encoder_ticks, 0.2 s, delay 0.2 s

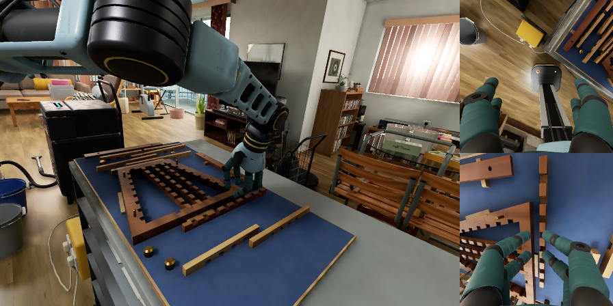R joints 46 101 -70 82 -60 64 -84, 354 -577 78, 16 25 -96, -52 -80 -30, 16, tips 19 -16 131, 19 16 131, -19 16 131, -19 -16 131. L joints 119 47 -93 115 -65 98 -21, 385 143 308, 0 0 -100, 0 -100 0, 112, tips 19 66 131, 19 -66 131, -19 -66 131, -19 66 131. Torso joints 747. Base. Camera -172 -666 372, 91 21 -35, 25 -97 8
2567,3197,1250,2986,1367,2781,1095,16,19,-16,131,19,16,131,-19,16,131,-19,-16,131,3397,2579,994,3354,1313,3164,1814,112,19,66,131,19,-66,131,-19,-66,131,-19,66,131,747,0,0,2048

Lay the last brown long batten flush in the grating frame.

2559,3185,1238,2977,1369,2762,1089,15,19,-16,131,19,16,131,-19,16,131,-19,-16,131,3397,2578,993,3353,1313,3164,1815,112,19,66,131,19,-66,131,-19,-66,131,-19,66,131,747,0,0,2048
